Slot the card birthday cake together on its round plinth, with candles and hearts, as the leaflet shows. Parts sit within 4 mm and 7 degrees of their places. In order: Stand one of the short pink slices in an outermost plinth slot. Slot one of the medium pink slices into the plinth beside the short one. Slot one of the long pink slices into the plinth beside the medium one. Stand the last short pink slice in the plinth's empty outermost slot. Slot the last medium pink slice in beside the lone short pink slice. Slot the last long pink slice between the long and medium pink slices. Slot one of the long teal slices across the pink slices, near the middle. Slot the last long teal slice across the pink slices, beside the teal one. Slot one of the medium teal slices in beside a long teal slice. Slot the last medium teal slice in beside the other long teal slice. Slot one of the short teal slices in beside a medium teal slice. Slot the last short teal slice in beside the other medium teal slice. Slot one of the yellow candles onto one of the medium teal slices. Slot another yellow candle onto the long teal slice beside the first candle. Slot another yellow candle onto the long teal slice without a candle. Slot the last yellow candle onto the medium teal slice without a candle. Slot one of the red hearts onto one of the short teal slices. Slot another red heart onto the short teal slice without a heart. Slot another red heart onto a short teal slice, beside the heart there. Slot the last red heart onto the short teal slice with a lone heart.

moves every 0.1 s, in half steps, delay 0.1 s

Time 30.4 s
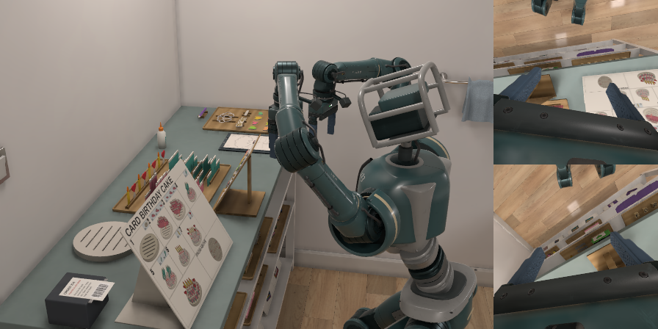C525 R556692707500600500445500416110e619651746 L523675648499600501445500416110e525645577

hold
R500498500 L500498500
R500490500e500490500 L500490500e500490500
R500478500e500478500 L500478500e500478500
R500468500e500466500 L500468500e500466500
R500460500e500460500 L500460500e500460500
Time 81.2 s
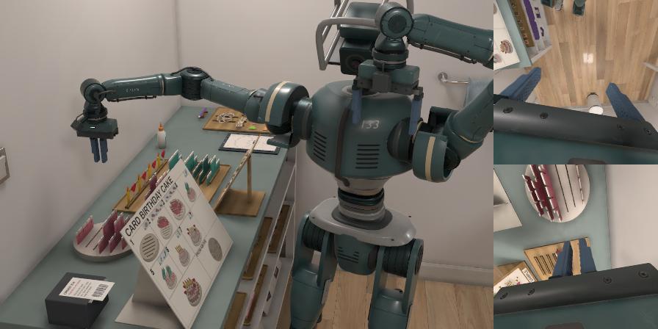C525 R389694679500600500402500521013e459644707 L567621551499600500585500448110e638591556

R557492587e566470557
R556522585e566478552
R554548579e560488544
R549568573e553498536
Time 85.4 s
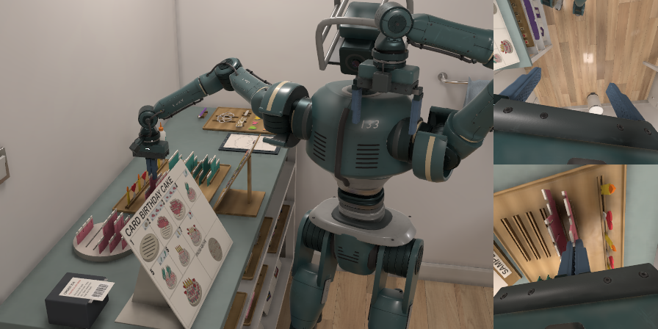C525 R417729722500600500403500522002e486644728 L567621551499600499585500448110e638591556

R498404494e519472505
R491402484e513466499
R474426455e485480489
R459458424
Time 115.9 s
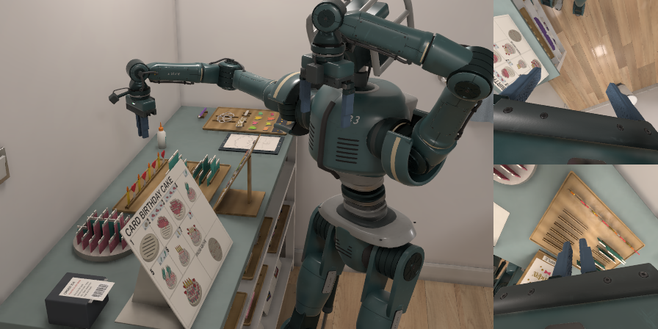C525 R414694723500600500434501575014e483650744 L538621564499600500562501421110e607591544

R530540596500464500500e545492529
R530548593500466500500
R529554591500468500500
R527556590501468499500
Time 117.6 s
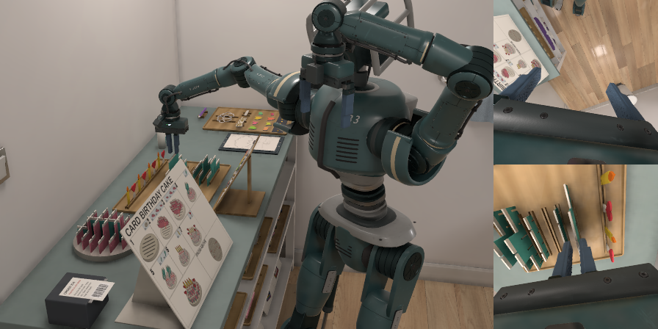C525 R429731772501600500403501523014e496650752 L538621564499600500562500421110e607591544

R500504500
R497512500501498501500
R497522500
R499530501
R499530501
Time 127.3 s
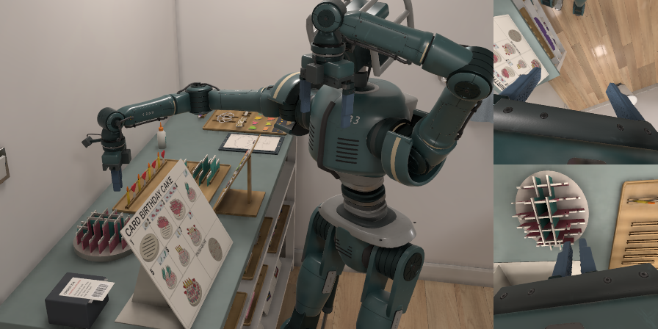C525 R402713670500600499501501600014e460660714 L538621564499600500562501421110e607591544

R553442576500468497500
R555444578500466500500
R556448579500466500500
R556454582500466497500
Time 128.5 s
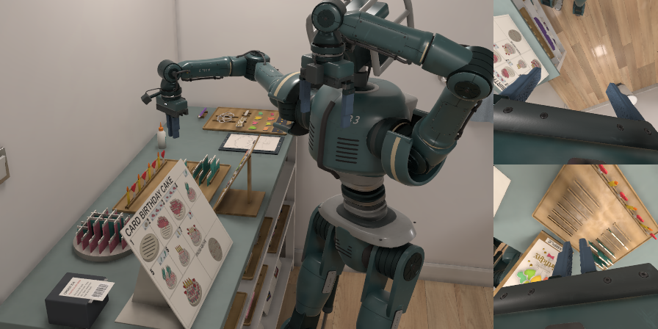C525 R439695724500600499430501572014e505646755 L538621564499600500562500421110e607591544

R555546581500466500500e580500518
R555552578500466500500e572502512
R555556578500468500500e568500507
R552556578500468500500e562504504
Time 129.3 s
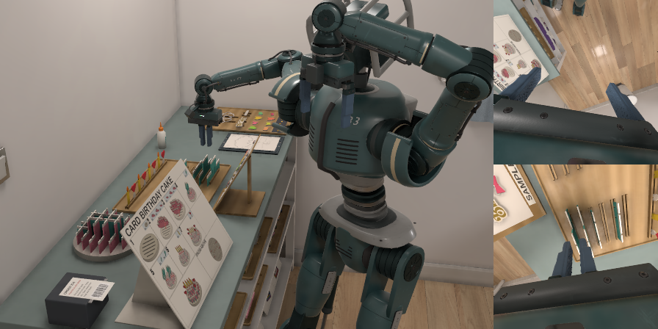C525 R462720760500600500404500528014e536647759 L538621564499600500562501421110e607591544

R522558532e508514500
R508548512503496500500e493516501
R500532503
R500518500500500500500
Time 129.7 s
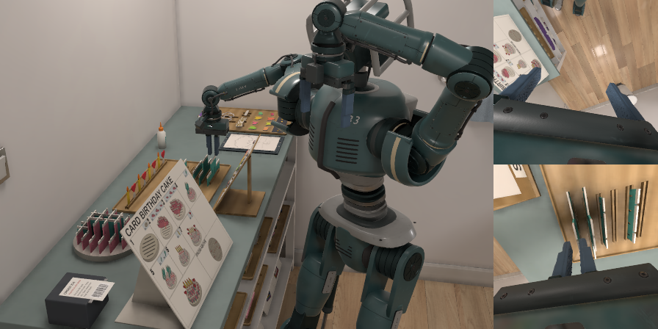C525 R465730764500600500402500522014e537650759 L538621564499600500562500421110e607591544

hold
hold
R500500500
R499510501
R497520503
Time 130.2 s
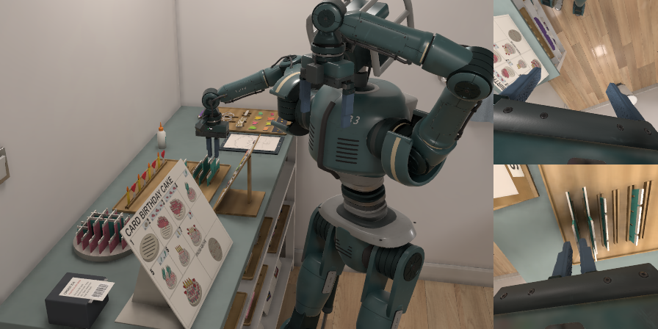C525 R465732764500600500403500522014e536651760 L538621564499600500562501421110e607591544

R497526503
R497528500
R500524500
R500516500
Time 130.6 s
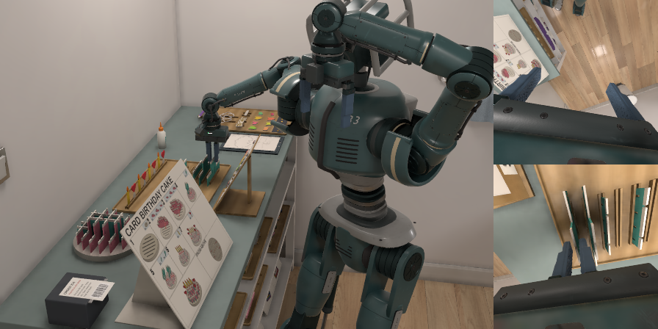C525 R465737764500600500403500522014e534653760 L538621564499600500562501421110e607591544

R500508500
hold
hold
R500500500499500501487
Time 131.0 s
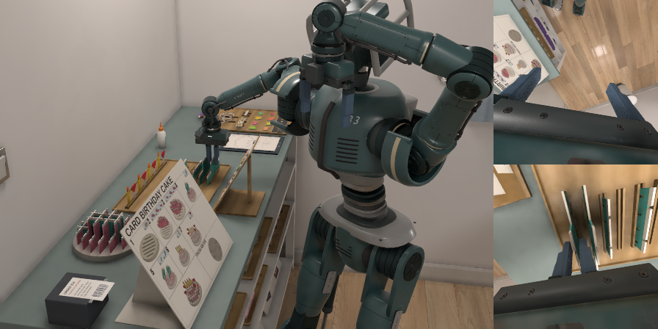C525 R465739764500600500403500522014e533653760 L538621564499600500562501421110e607591544

hold
hold
hold
hold
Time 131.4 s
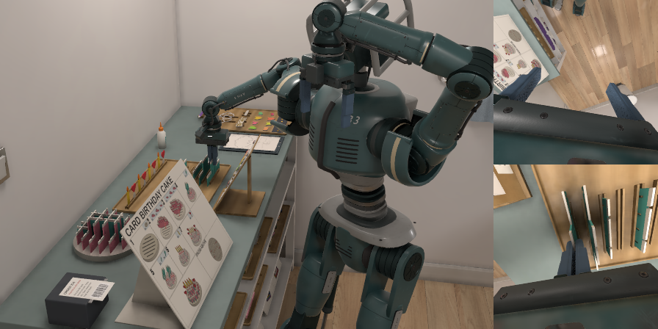C525 R465739764499600500403500522003e534653760 L538621564499600500562501421110e607591544

hold
R500484500
R500464500e514494498
R500440500e517484498
R499420499e520474498
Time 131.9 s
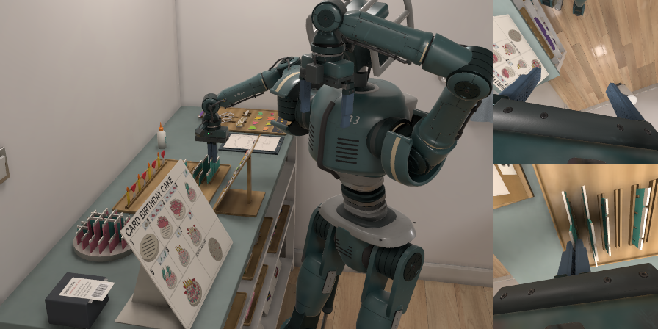C525 R465735764500600500403500522003e535652760 L538621564499600500562500421110e607591544

R499404496e514470498
R492400488500502500500e509470497
R476424463500512500500e486478500
R459454437500524500500e465484500
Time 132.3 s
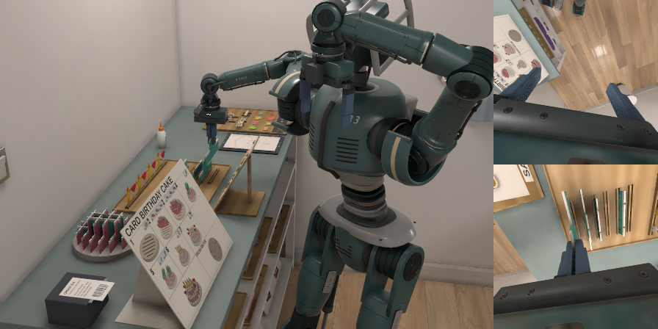C525 R464716763499600500403499523003e539646759 L538621564499600500562500421110e607591544

R447478418500532500500e443494501
R443490408499534499500e435502501
R440496405500534500500e426504498
R442498407500534500500e418504492
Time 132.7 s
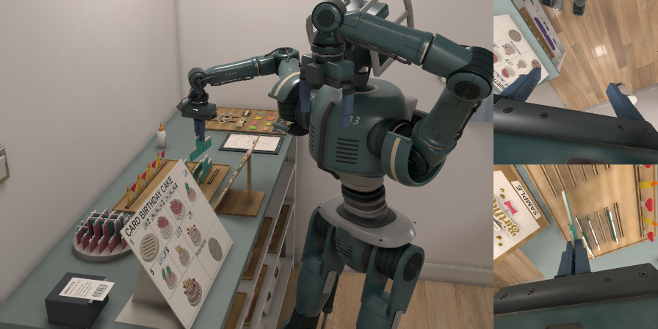C525 R454709747500600500410500543003e528644759 L538621564499600500562500421110e607591544

R442498407500536500500e417510488
R440498405499536501500
R440498405499534501500
R442498407500534500500
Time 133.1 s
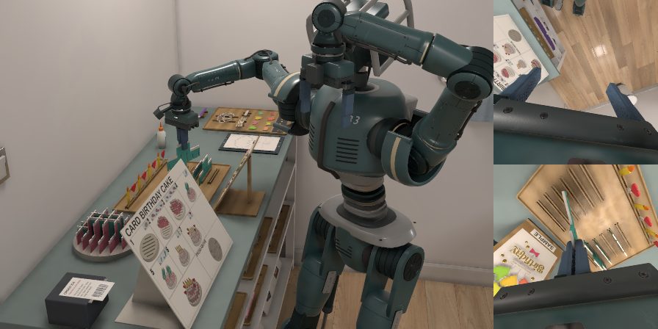C525 R441709726500600500424500565003e510646757 L538621564499600500562500421110e607591544

R442498407500536500500
R442498407499536501500
R442496407499534501500
R442496407501534501500
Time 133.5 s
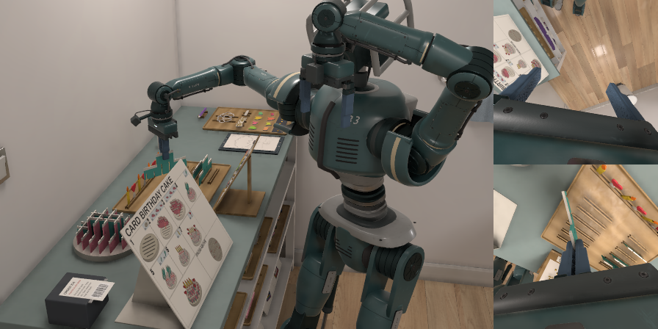C525 R429708706500600499443501582003e491649749 L538621564499600500562500421110e607591544

R442498407501534501500
R442498407499534501500
R442498407499534501500
R442498407501534501500e434512416
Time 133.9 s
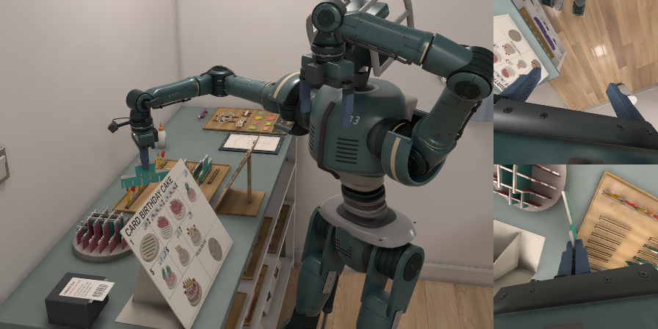C525 R416707686500600499466501594003e474654735 L538621564499600500562500421110e607591544

R442496407501534501500e440502411
R442496407499534501500e446502405
R443496408499534501500
R443498408500534503500
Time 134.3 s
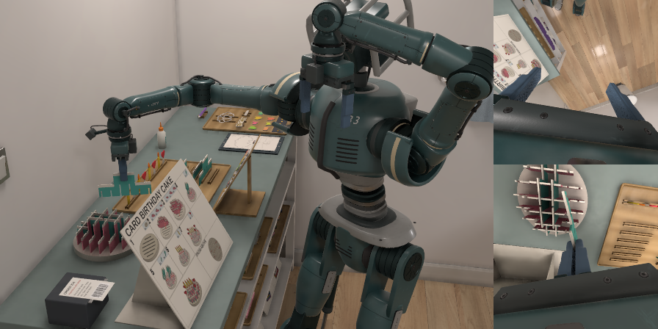C525 R402707663501600499494501600003e458656710 L538621564499600500562500421110e607592545

R446498414500534503500
R451502425499532501500
R465510445499522501500
R478516468
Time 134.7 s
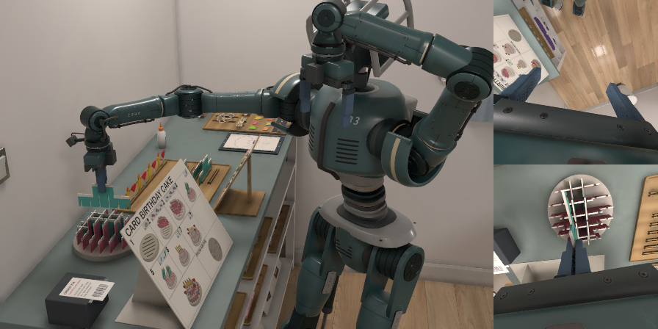C525 R393706647500600499516501599003e454656692 L538621564499600500562500421110e607592545

R489516488501502501500
R494514497
R497512500
R500510500
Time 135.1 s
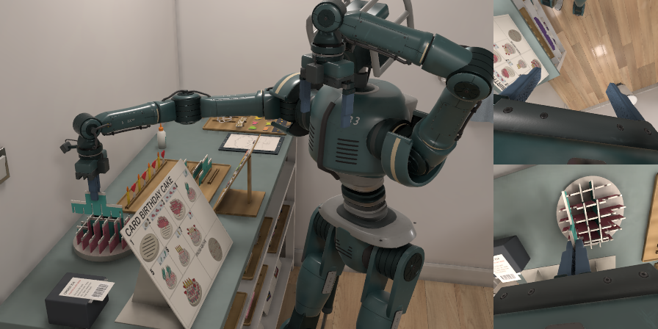C525 R390710642500600499520501598003e453657684 L538621564499600500562500421110e607592545

hold
hold
hold
R501512501
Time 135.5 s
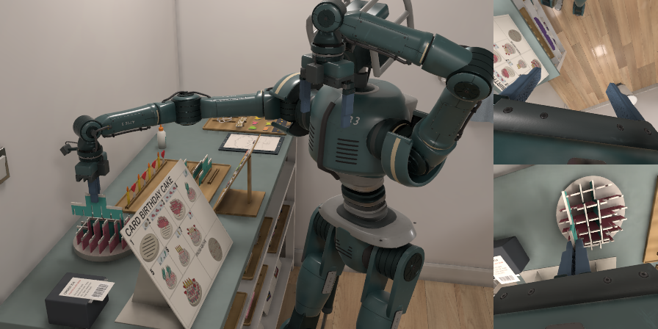C525 R390711642500600499520501598003e453658684 L538621564499600500562500421110e607592545

R503522503
R503524503
R501520501500498500500
R500520500
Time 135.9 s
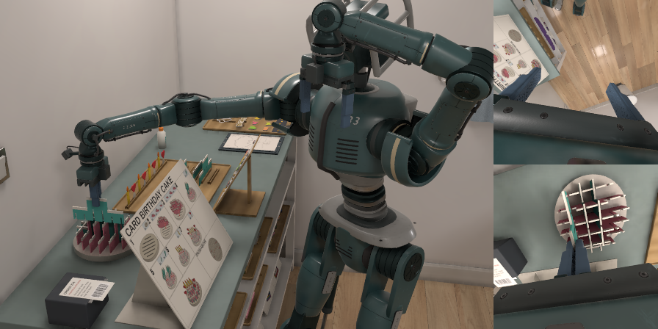C525 R390715643500600499520501598003e453659685 L538621564499600500562500421110e607592545

R500522500
R500526500
R500530500
R500532500
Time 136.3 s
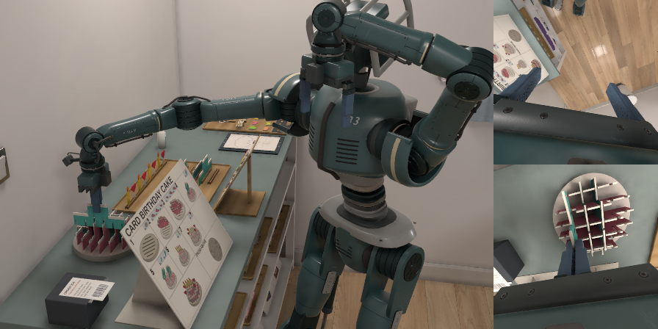C525 R390720643500600499519501598003e453661684 L538621564499600500562501421110e607592545

R500530500
R500530500
R500532500
R500532500
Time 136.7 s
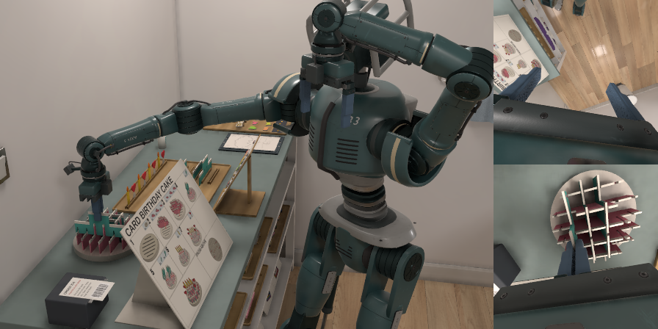C525 R390727643500600499519501598003e454664683 L538621564499600500562501421110e607592545

R500530500
R500526500
R500522500
R500518500
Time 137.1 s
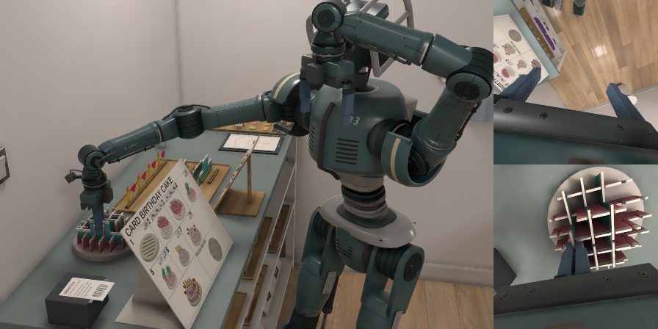C525 R390734643500600499519501598003e454668681 L538621564499600500562500421110e607592545

R500514500
hold
hold
hold
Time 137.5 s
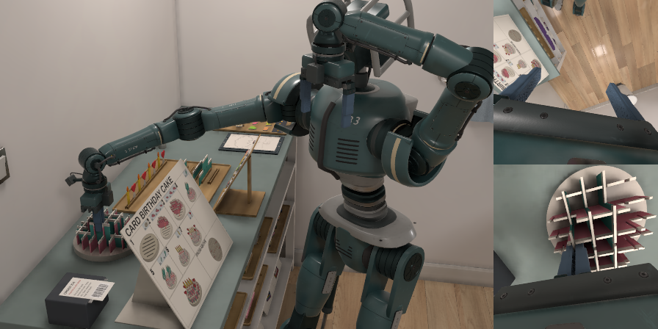C525 R390735643500600499520501598003e454668681 L539621564499600500562501421110e607592545

R500502500
hold
hold
hold
R500500500
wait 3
R500500500500500500511
hold
hold
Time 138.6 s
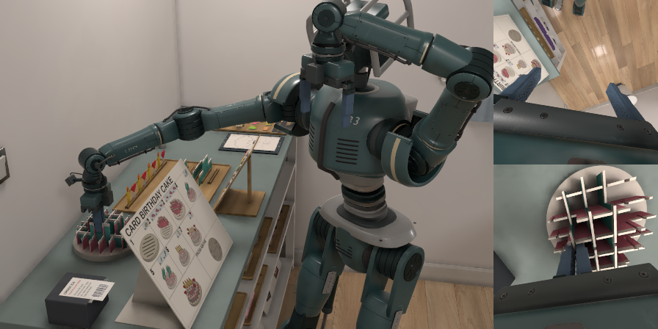C525 R390735643500600499520501598014e454668681 L538621564499600500562501421110e607592545

hold
R500496500
R500476500
R501452504500498500500
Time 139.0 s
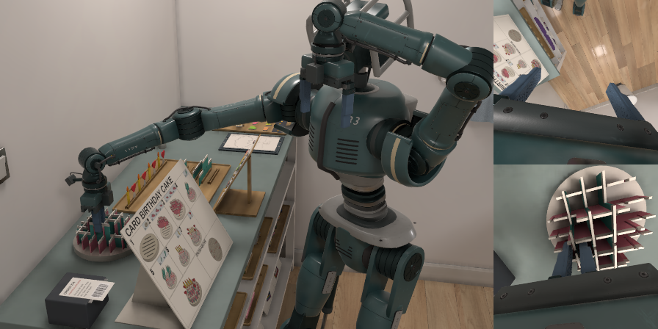C525 R390734643500600499519501598014e454668681 L538621564499600500562500421110e607592545

R512432522500492500500
R526426545500486500500
R538436569499476499500
R546448583499470499500
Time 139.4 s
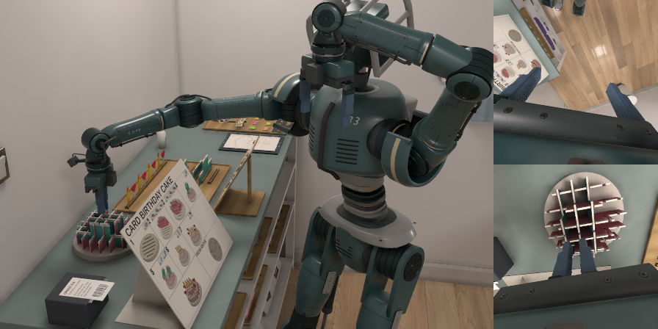C525 R394720649499600499512501599014e454662692 L538621564499600500562501421110e607592545

R551456589500468497500
R551458589501468499500
R550456590501466499500
R550458590500466497500
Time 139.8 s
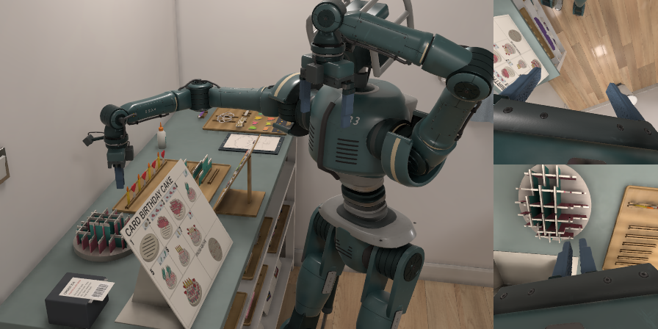C525 R404710668499600499488500599014e460658715 L538621564499600500562501421110e607592545

R553462593500466497500
R553468593499466499500
R554474595499466499500
R554480595500466497500
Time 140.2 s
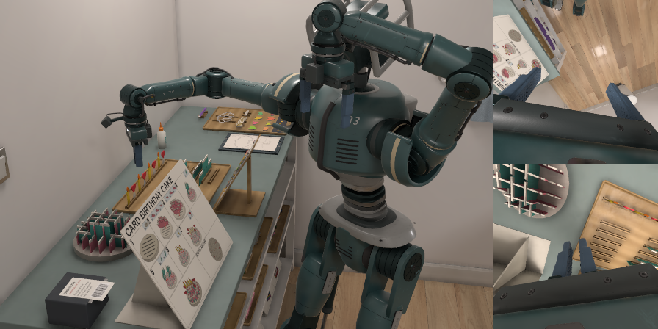C525 R417702691499600499460501592014e476653738 L538621564499600500562501421110e607592545

R553488596501466499500
R553496596501466499500
R554506598501464499500e582486552
R556512596499464499500e584490545
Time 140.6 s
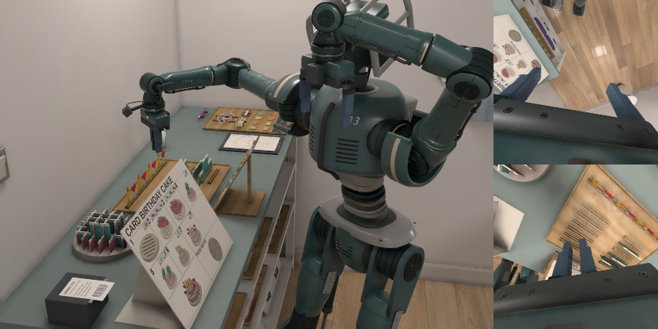C525 R427700709500600500441500581014e489650747 L538621564499600500562501421110e607592545

R554520595499466499500e582492538
R551526595501468499500e577490529
R551534592500466500500e574492523
R551538589500466500500e573496519
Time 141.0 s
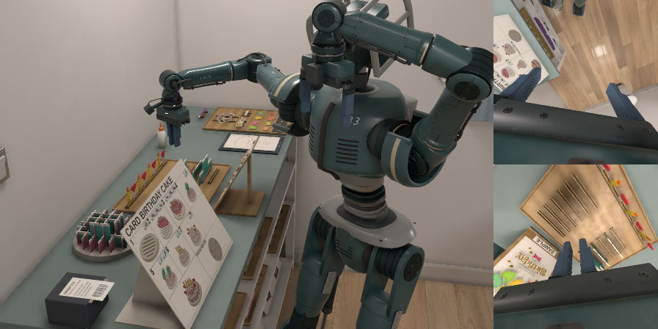C525 R438705730500600500422500563014e506648756 L538621564499600500562501421110e607592545

R550540590500468500500e565494513
R550542590501468499500e562498510
R550544590501468499500e554504507
R549544586500468500500
